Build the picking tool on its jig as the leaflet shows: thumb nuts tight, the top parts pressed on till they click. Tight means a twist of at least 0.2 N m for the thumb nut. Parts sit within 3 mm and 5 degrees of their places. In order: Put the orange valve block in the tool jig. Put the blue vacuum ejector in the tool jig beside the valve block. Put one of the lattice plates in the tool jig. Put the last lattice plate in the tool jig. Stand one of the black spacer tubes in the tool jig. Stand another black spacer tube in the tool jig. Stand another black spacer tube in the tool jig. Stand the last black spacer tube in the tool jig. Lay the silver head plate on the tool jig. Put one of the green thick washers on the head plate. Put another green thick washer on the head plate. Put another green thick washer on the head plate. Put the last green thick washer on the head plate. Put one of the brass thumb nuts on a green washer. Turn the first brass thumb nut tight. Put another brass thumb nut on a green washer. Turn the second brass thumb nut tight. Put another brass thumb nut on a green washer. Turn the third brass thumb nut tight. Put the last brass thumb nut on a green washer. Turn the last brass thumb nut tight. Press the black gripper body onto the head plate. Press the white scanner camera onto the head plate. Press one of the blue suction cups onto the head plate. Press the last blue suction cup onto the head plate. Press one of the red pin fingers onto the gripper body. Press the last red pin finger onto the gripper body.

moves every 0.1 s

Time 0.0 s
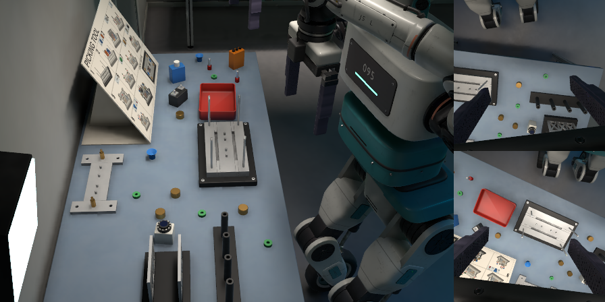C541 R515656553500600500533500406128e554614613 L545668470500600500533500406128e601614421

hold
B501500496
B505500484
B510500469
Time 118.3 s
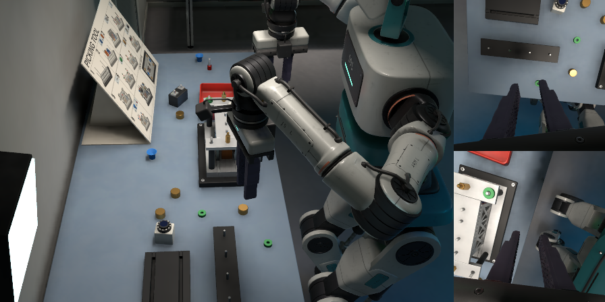C541 R538705540500600500598500521032e539642615 L516694440500600500469500595031e568655394

hold
hold
hold
L499502502500500500513
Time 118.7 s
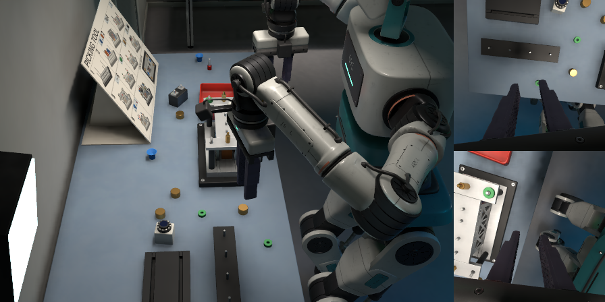C541 R538705540500600500598500521032e539642615 L516694440500600500469500595031e568655394

L493512510
L486524518
L481533524
L479537528
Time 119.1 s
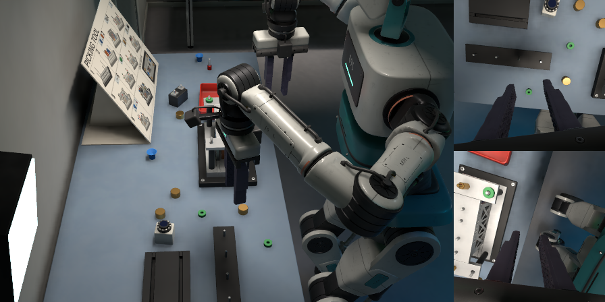C541 R538705540500600500598500521032e539642615 L510706449501600500469500595044e562657397

L478538529
L478538528e477506517
L479538528
L479538528
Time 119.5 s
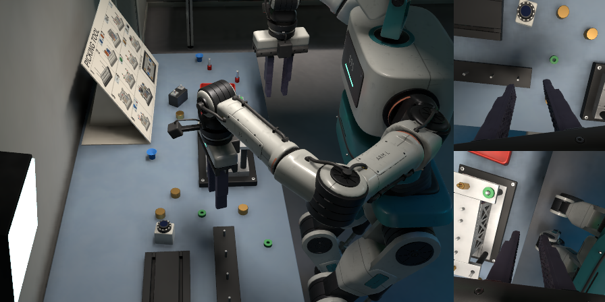C541 R538705540500600500598500521032e539643615 L501721460501600500469501595044e551661405

L479538528
L480538526
L484534521
L488526515
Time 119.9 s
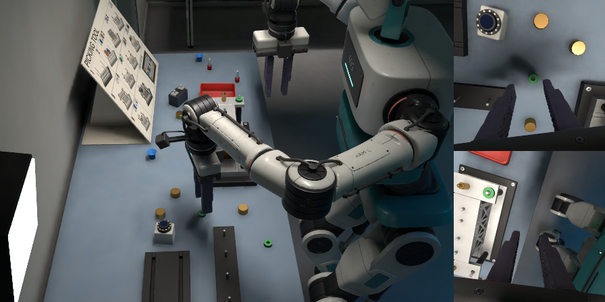C541 R538705540500600500598500521032e539642615 L493738472501600500469501595044e541667414

L494514507
L498504502
hold
hold
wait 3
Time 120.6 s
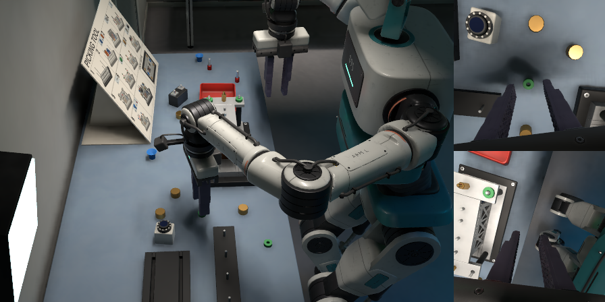C541 R538705540500600500598500521032e539643615 L492741473500600500469500595044e540669416

L499500500
hold
L500500500
hold
L500501500
L501508499
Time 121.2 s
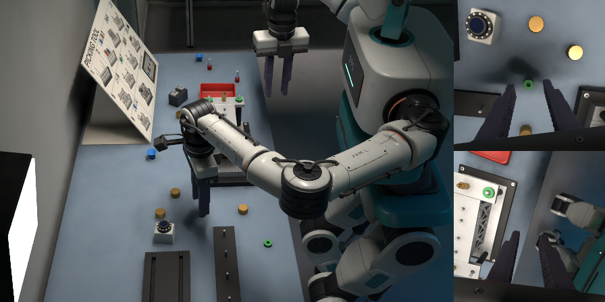C541 R538705540500600500598500521032e539643615 L491741473500600500469500595044e540669416

L501515499e499503501
L501515499
L500512500
L500507500
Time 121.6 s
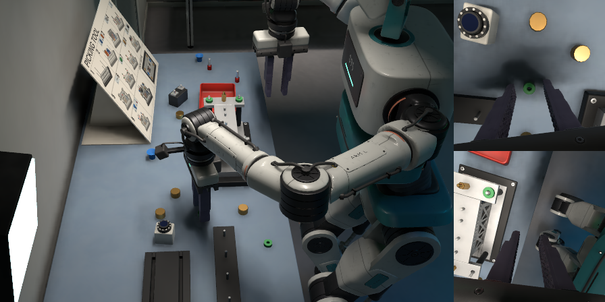C541 R538705540500600500598500521032e539642615 L492747473500600500469500595044e540671416

L500502499
hold
L500500500500500500460
L500500500499500500460
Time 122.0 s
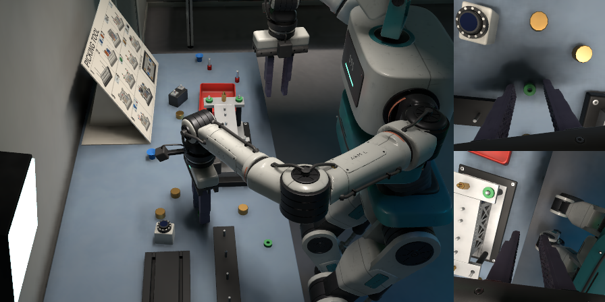C541 R538705540500600500598500521032e539642615 L492747473500600500469500595044e540671416

L500500500499500500460
hold
L500500500500500500468
hold
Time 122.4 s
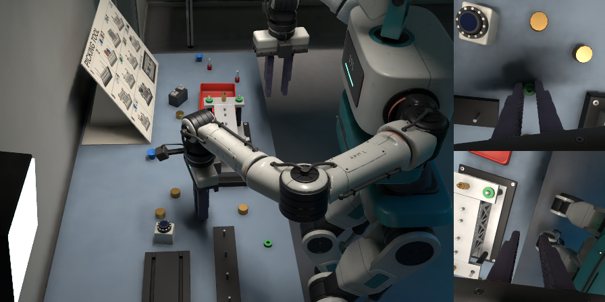C541 R538705540500600500598500521032e539642615 L492747473500600499469501595018e540671416

hold
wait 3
L501485503
L501469507
L502461514
